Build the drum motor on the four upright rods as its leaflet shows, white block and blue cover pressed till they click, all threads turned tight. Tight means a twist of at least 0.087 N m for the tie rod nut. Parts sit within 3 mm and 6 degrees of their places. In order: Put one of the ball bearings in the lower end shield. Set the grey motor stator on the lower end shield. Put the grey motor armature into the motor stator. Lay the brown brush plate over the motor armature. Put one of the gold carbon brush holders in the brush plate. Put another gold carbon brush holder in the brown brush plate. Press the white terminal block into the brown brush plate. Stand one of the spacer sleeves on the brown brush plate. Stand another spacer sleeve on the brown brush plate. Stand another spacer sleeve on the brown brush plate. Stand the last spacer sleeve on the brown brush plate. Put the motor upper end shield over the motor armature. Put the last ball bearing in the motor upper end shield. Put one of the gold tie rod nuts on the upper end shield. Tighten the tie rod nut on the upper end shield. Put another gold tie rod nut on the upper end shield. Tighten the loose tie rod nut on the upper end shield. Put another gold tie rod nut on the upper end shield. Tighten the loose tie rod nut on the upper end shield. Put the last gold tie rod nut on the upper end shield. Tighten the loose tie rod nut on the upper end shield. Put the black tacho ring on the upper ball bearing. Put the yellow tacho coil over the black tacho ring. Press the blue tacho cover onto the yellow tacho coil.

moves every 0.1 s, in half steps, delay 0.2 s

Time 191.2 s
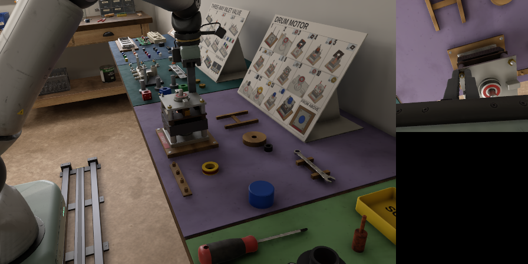C528 R490582466500600500513500401009e452503386

R500500500500604500500
R500502500500612500500
R500502500500612500500
R500502500500614500500
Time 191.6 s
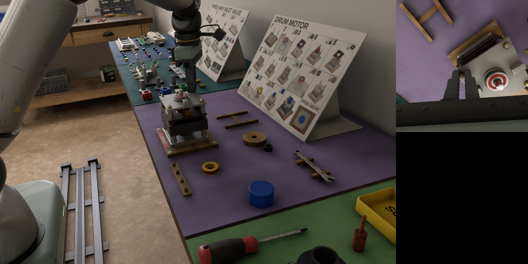C528 R490582466500600500457500410009e448500389

R500502500500614500500
R500500500500614500500
R500500500500614500500
R500500500500614500500
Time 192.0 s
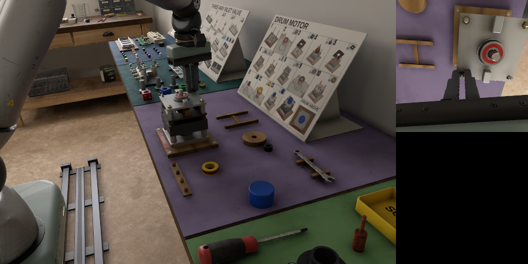C528 R490582466500600500403500475009e442498393

R500500500500614502500
R500500500500614502500
R500500500500614500500
R500500500500614500500
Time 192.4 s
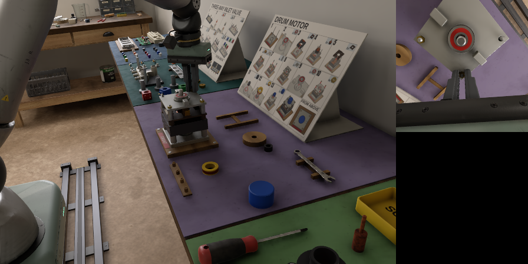C528 R490582466500600500419500558009e438497396

R498500500500614500500
R498500500500614500500
R498500500500614500500
R498500500500614502500
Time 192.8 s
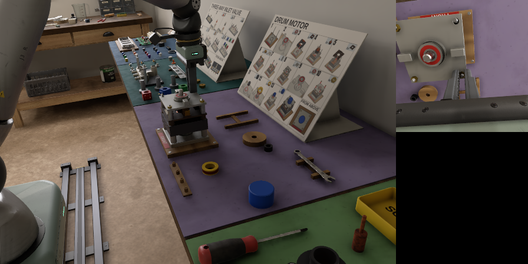C528 R490582466500600500492500600009e434496400

R498500500500614502500e491500511
R500500500500614500500
R500500500500614500500
R500500500500614500500
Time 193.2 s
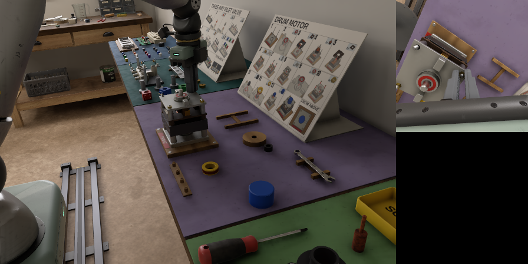C528 R490582466500600500571500570009e431496402

R500500500500614500500
R500500502500614500500
R500500502500588500500
R500500500500542500500
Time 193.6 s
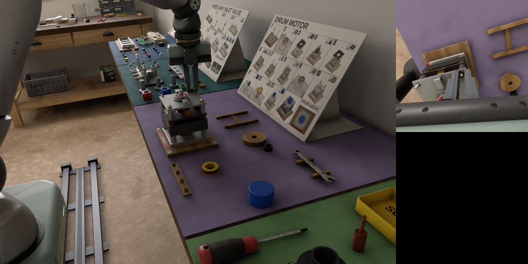C528 R490582466500600500600500490009e428496406

hold
hold
R500500500500498500510
R500500500500498500506
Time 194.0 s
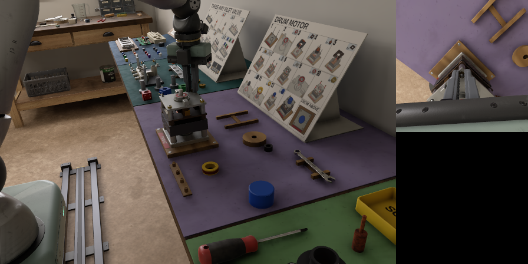C528 R490582466500600500592500462009e427497407

hold
hold
R500500500500492500500
R500500500500452500500
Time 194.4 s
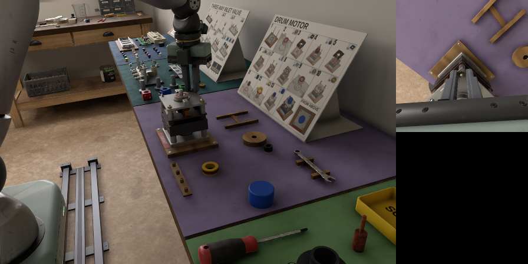C528 R490582466500600500593500462015e427497407

R500500500500410500500
R500500500500390500500
R500500500500386500500
R500500500500386500500
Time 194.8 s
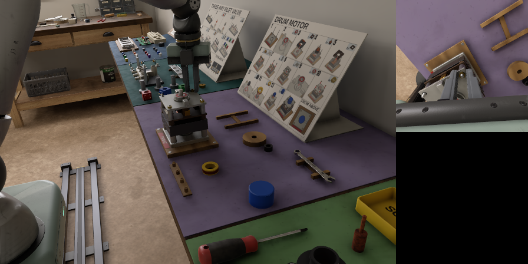C528 R490582466500600500600500508015e429496404

R500500500500386500500
R500500500500386500500
R500500500500386500500
R500500500500386500500
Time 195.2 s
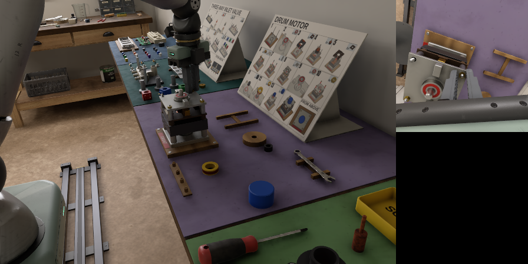C528 R490582466500600500558500581015e433496401

R500500500500386500500
R500500500500386500500
R500500500500386500500
R500500500500386500500e524506482
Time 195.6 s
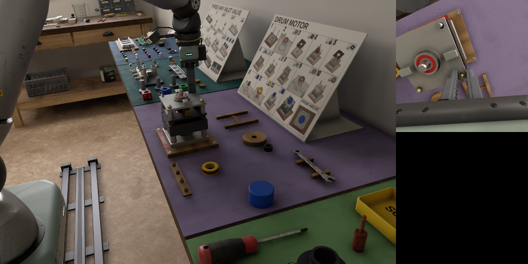C528 R490582466500600500475500597015e436496398

R500502500500386500500
R502500500500386500500
R500500500500386500500
R500500500500386500500
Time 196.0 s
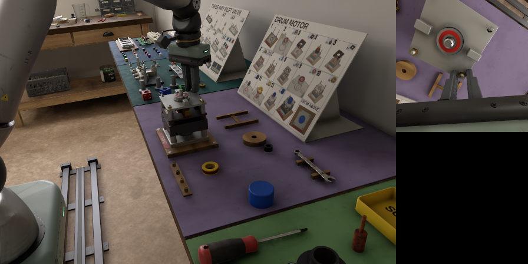C528 R490582466500600500410500543015e441498394

R500500500500386500500
R500500500500386500500
R500500500500386498500
R500500500500386498500
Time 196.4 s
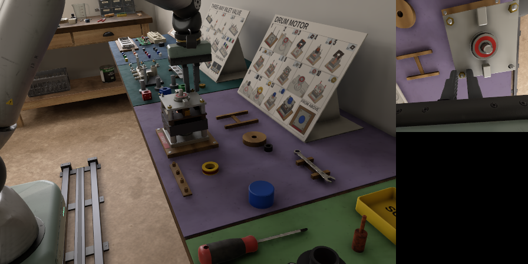C528 R490582466499600500409500458015e445499391

R500502500500386500500
R500502500500386500500
R500500500500394500500
R500500500500434500500
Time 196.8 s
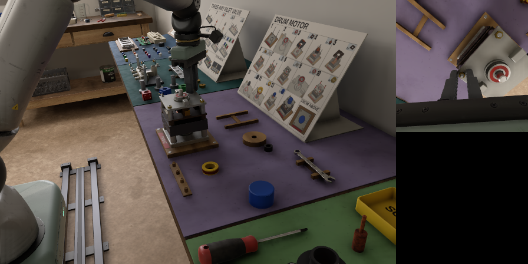C528 R490582466500600500474500404015e450501388

hold
hold
hold
R500500500500500500485
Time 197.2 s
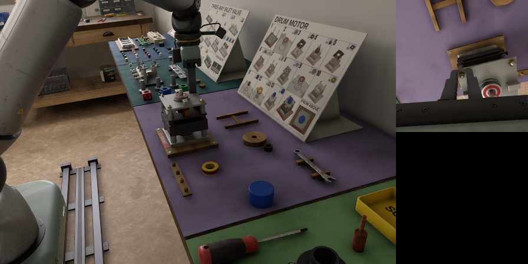C528 R490582466500600500514500401015e452502386

hold
hold
hold
R500500500500508500500
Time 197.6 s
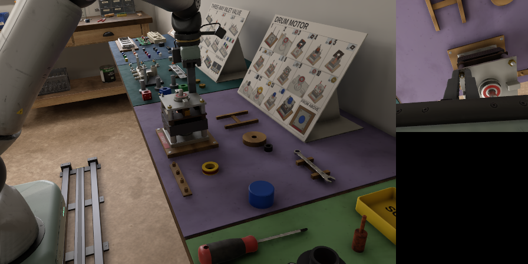C528 R490582466500600500514500401009e452502386

R500500500500548500500e496498504
R500500500500590500500
R500500500500608500500
R500500500500610500500
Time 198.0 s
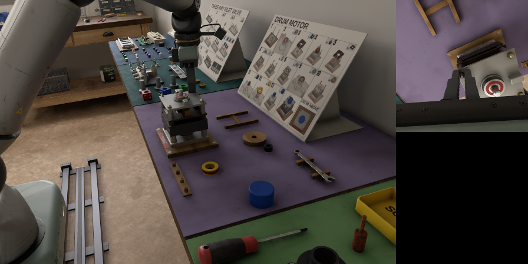C528 R490582466500600500478500402009e450502387

R500500500500612500500
R500500500500612500500
R500500500500610500500
R500500500500612500500
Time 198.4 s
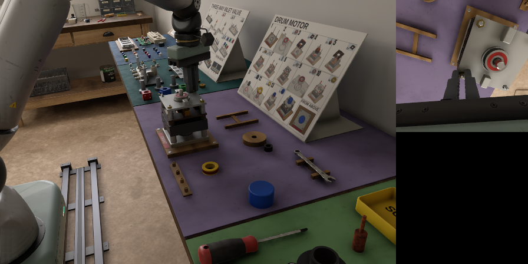C528 R490582466500600500412500452009e445499391

R500500500500612500500
R500500500500610500500
R500500500500612500500
R500500500500612500500
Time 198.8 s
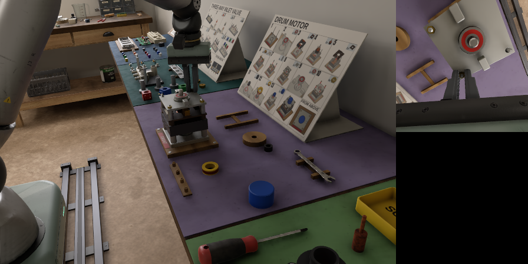C528 R490582466500600500406500534009e440498395

R500500500500612500500
R500500500500612500500
R500500500500612500500
R500500500500612500500
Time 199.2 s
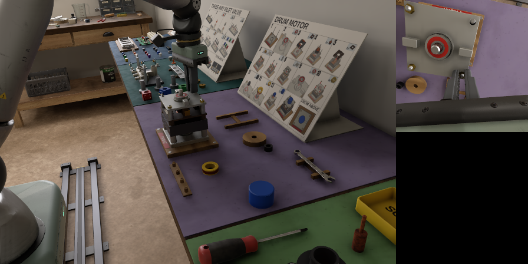C528 R490582466500600500464500593009e436497398

R500500500500610500500
R500500500500602500500
R500500500500566500500
hold
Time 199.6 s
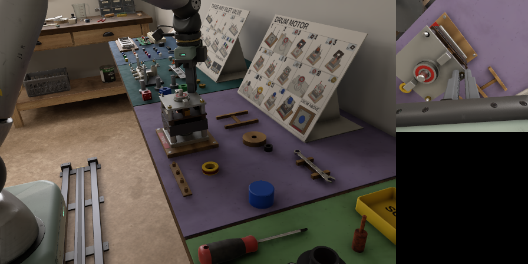C528 R490582466500600500544500590009e433497401

hold
hold
R500500500500534500500
R500500500500568500500
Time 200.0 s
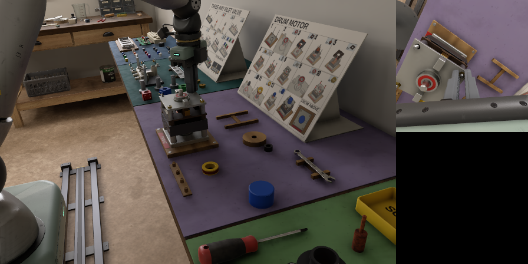C528 R490582466500600500553500585009e432496401

R500500500500580500500
R500500500500574500500
R500500500500546500500
hold
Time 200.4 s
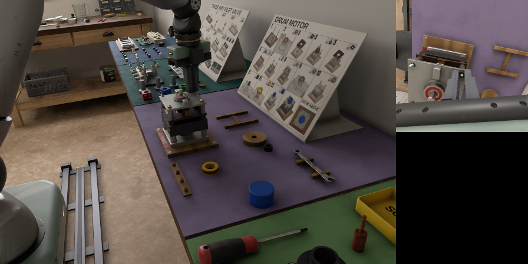C528 R490582466500600500589500546009e430496404

R500500500500504500500
hold
R500500500500508500500
R500500500500546500500
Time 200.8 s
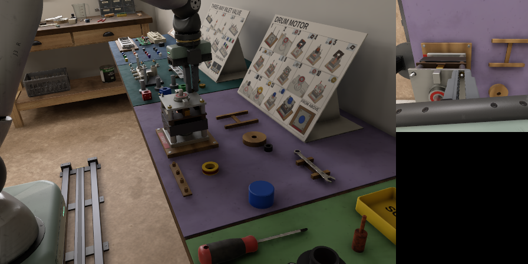C528 R490582466500600500592500540009e430497404

R500500500500584500500
R500500500500602500500
R500500500500598500500
R500500500500562500500
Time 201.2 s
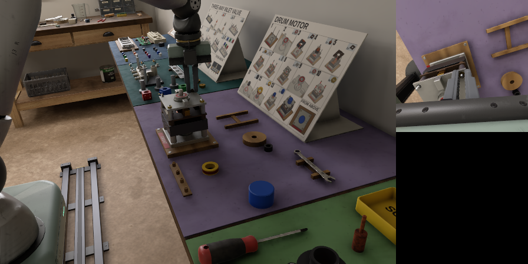C528 R490582466500600500599500489009e428497406

hold
R500500500500506500500
hold
hold
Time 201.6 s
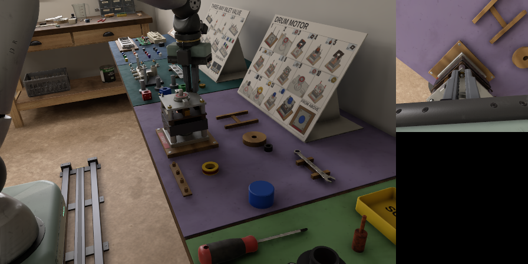C528 R490582466500600500593500463010e427497407

R500500500500502500510
R500500500500500500505
hold
hold
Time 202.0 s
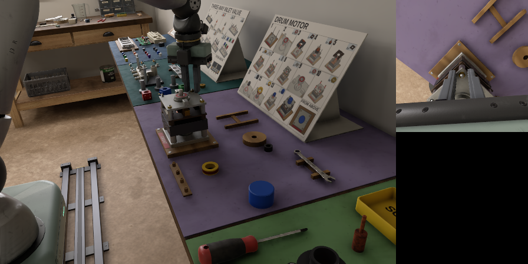C528 R490582466500600500593500463015e427497407

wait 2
R500472498500496500500
R501448494500486500500
R503448476500456500500
R506464462498424500500
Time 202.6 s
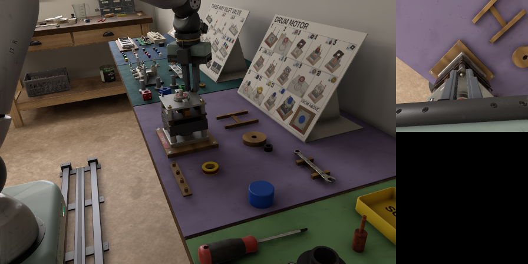C528 R490578465500600500594500465015e426496405

R509484455500408500500
R509504455500406500500
R509514453500404500500
R507514452500404500500
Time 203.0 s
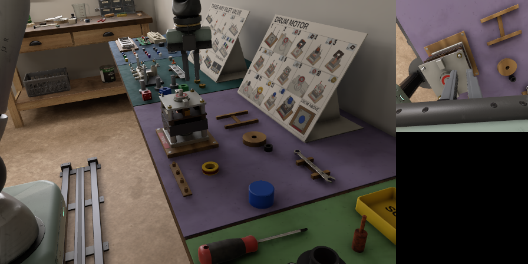C528 R492572457500600500598500521015e426492398

R507512452500404500500
R507514454500404500500
R509514455500404500500
R509512453500404500500
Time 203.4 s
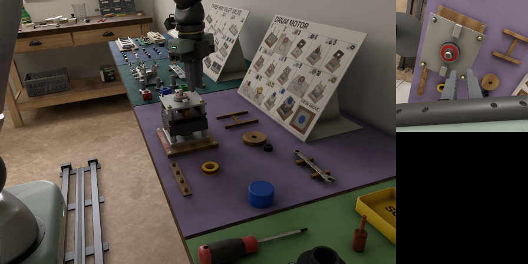C528 R494575447500600500558500581015e427490391

R507512452498402500500
R509514455498402500500
R509514455500404500500
R509514453500404500500
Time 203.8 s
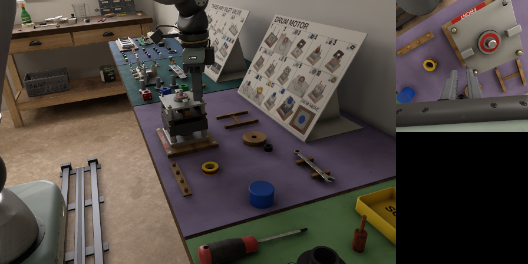C528 R495578436500600500488500599015e427489385

R507512452500404500500
R507512454500404500540
R509514455500404500500
R509518453498404500500
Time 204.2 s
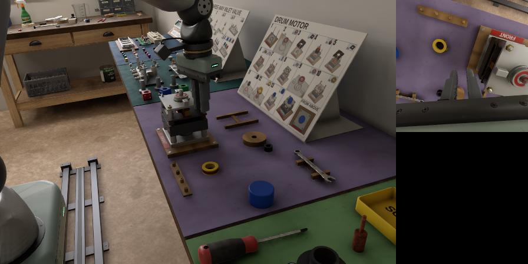C528 R497581426500600500425500566015e427488379

R509532453498406500500
R507548458500412500500
R505566468500432500500
R502574478500454500500
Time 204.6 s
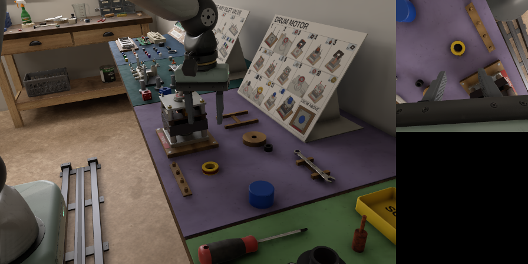C528 R499587416500600500400500500055e429488375

R501568490500476500500
R500552496500490500500
R500528498
hold
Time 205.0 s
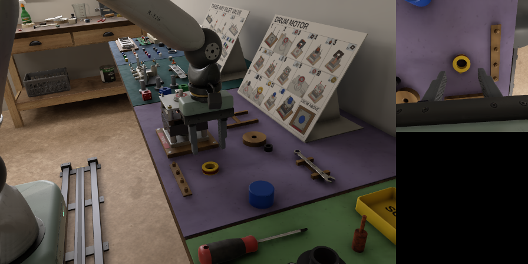C528 R500601412500600500405500470055e436491375

hold
hold
R500518502
R500536502
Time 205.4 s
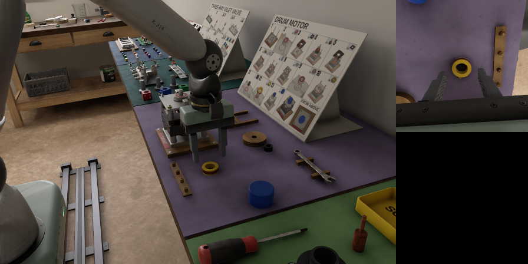C528 R500604412500600500405500469055e437491376

R502542500
R500534500
R500518500
R500506500
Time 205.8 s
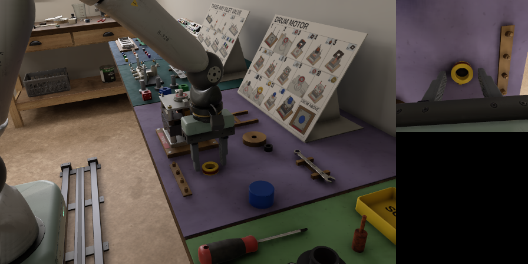C528 R500612412500600500405500469055e441494377

hold
R500500498500500500460
R500500498500500500460
R500500500500500500462
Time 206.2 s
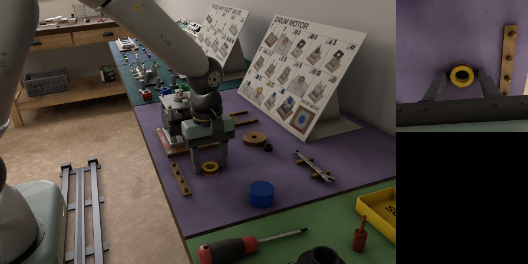C528 R500612412500600500405500469038e442494377

hold
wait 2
R501498492
R504496482
R507494471
